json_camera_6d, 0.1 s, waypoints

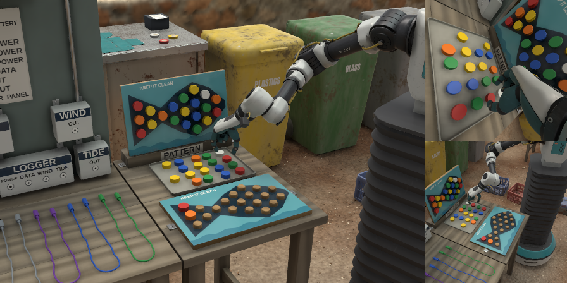R 41 27 1761, 1 84 54, -95 -15 26, 28, tips 15 17 124, 15 77 125, 6 44 74, -10 40 66, -22 39 60. Base. Camera 850, 1 -90 -44
{"arm": {"position": [0.041, 0.027, 1.761], "rotation": [-0.297, 0.519, -0.801, -0.955, -0.150, 0.257], "gripper": 0.028, "thumb": [0.015, 0.017, 0.124], "index": [0.015, 0.077, 0.125], "middle": [0.006, 0.044, 0.074], "ring": [-0.010, 0.040, 0.066], "little": [-0.022, 0.039, 0.060]}, "base": [0.000, 0.000, 0.000]}

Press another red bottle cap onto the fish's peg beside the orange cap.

{"arm": {"position": [0.048, 0.027, 1.779], "rotation": [-0.350, 0.520, -0.779, -0.936, -0.165, 0.310], "gripper": 0.027, "thumb": [0.015, 0.017, 0.124], "index": [0.015, 0.076, 0.125], "middle": [0.006, 0.044, 0.074], "ring": [-0.010, 0.040, 0.065], "little": [-0.021, 0.039, 0.059]}, "base": [0.000, 0.000, 0.000]}
